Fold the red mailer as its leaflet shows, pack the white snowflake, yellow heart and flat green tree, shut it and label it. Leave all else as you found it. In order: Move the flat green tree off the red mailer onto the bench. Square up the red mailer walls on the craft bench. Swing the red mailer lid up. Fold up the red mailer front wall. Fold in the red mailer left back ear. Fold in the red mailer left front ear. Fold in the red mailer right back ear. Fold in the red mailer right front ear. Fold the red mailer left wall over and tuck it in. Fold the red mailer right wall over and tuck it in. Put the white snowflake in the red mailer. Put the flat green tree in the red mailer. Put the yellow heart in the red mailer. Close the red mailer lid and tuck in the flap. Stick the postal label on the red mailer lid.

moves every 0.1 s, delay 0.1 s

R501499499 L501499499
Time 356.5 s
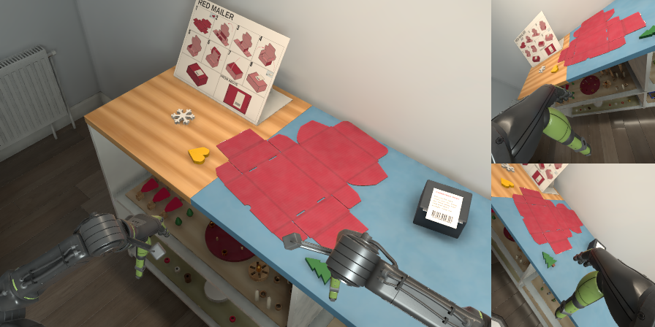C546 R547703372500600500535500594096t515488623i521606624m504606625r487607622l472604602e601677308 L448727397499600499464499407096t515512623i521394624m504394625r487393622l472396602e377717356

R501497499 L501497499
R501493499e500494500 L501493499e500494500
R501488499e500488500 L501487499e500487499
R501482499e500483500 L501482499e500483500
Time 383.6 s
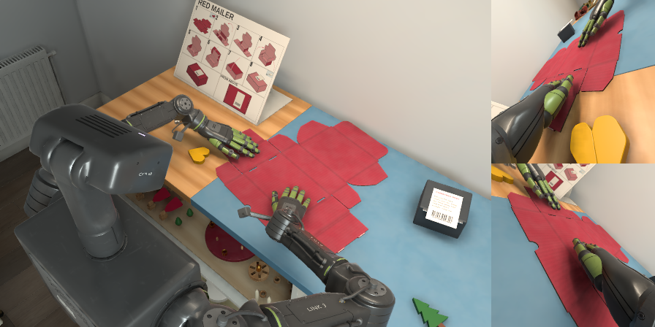C546 R526766449499598521531480593030t555604574i526642599m504655600r482645596l461621588e556703351 L485767512518598496404519521029t555396574i526359600m505346602r482355598l461379588e406709467

Ri501502497m501498503r500499502 Li501498497m499501501
R500503498 L500501498i501498496
R507503490498497501500i501502497 L501501488500497502500i500498496e487499500
R516504479498494501500i501502497m501497504e512488482 L503502471500494502500i500498496
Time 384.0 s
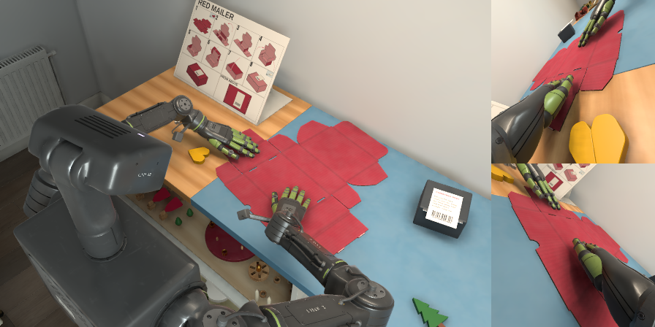C546 R526767449500597522531479593030t555604574i527643598m504655600r483646596l461621588e556704351 L485767512519598496404519521029t555396574i527358599m504346601r482355598l461379588e407709467

R524505470497492501500i500502496r499498503 L504503457500492502500i501498496
R527504465497491501500i499502496m498496504 L505503449500491502500i502499496
R522504464498493501500i499501496m497496505r498496505 L504502449500493501500i503499496m503503503r501503503
R510504463498497501500i499502496r498495505l499502498 L499502455500497501500i502501498m504503504r501503503
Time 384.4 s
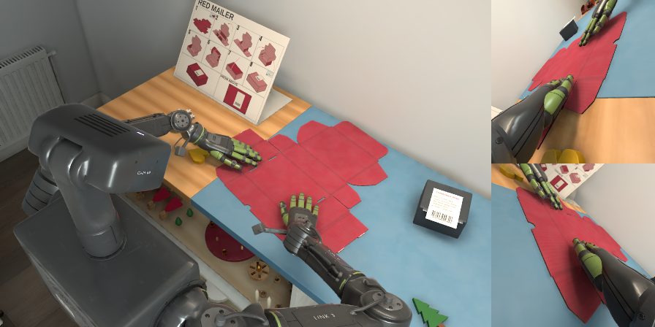C546 R534767440498598522518479596032t555604574i528644597m507656598r483647595l461621587e562698339 L486767498519598499402519509031t555396574i526356596m502345600r482355597l461379588e392709465

R498504463i500502495m497493508r498494506 L494502461i501499499m504504504r501502501
R492503463i500499501m498494507r498495505 L491502463i499501503m504503504r501499498
R491503463i500498504r499495505l500500499e502498475 L490502463m503504505
R491504463i500498504m499493508 L490502463i499501502r501500500
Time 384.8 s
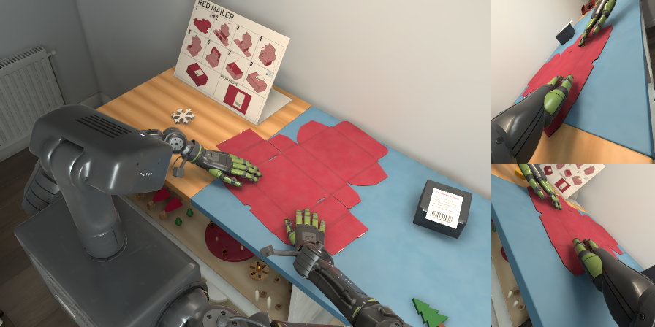C546 R536767425498597522515479597032t555604574i527646592m504656599r481646596l460623585e564698325 L485767481519598500402519505031t555396574i528356595m503345600r482356597l461379587e383707463

R491504462m500492508r501495505 L490501463i500501501m503505506
R490504462m500492509 L491502463i500500501r500500501
R490504463m501491509 L491502463m504505505
R490504462m501491509r501497505 L490502463m504505506
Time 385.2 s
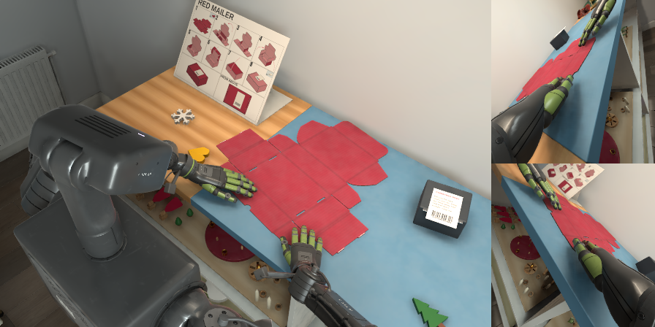C546 R532767411498597522515478596031t555604574i527644596m503655600r481645596l460623585e564698312 L481767466519598499402520505031t555396574i526356596m503345600r483355597l461379587e376705462

R492504469m501490510r501497504 L492502470i501500500m504506506
R496504482m501491510 L495502483i501499498m504506507
Rm501491510r500497503
Rm501491510 Lm504507507l499497497
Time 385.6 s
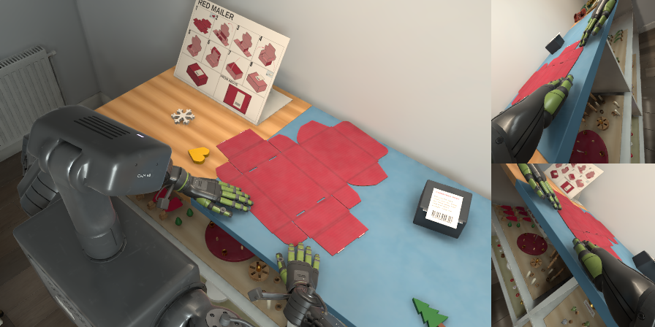C546 R529767399498597522515478596030t555604574i527644596m504653601r482645598l460623585e562697303 L478767455520598499402520505031t555396574i527356597m504345600r483355597l460378587e373706459

Rm501491509 Li500499498r500499499
R500495498497501501500 L499493500500500503500i500499498r500501500
R504477501495502501500r500497503e507480508 L500475505500499503500i500498497m504507508r499500500
R512468509494505500500r500499500 L502467516501497504500i500498497m503506507r500501500l500501501
